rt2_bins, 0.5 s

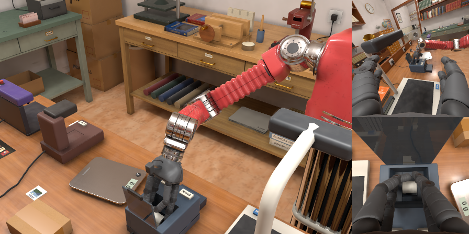R 625 -355 106, 51 -1 -86, -2 -100 0, 0, tips 18 -5 142, 18 11 156, -18 32 158, -18 -39 157. L 418 66 395, 40 -91 -12, -88 -35 -31, 126, tips 18 74 147, 18 -74 147, -18 -74 147, -18 74 147. Camera 1110 111 835, -66 -52 -54, -62 78 -1

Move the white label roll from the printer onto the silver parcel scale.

0 128 128 116 128 128 128 255 128 129 128 128 128 128 128 128 128 128 129 128 128 128 128 128 128 128 0 128 128 128 128 128 128 128 128 128 128 128 128
